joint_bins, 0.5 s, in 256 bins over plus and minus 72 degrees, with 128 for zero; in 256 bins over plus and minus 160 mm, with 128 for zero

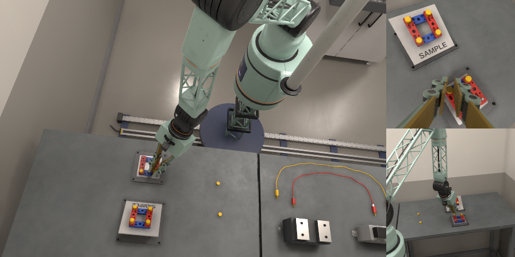R joints -51 51 131 0 -32 0, 495 568 86, 32 39 -86, 77 -64 0, 15. Torso joints 347. Base. Camera 443 903 1226, -7 -43 -90, -99 -8 12

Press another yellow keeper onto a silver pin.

128 131 127 128 126 128 0 128 128 128 128
